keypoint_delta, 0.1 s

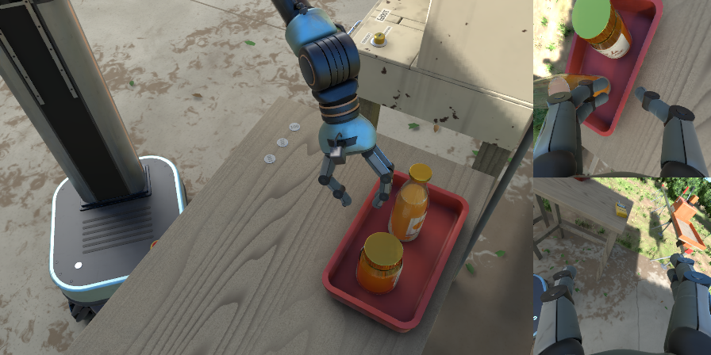R -718 592 361, 77 45 -46, -28 -40 -87, 126, tips 0 -75 146, 12 74 147, -12 74 147. L 113 670 459, 23 88 -42, -92 34 21, 37, tips 0 26 145, 12 -28 146, -12 -27 146. Camera 757, -5 80 60, 100 7 0

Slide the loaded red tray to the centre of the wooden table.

R500500500500500500500500500 L499501487492505510493499489t500502500i500500500m500500500
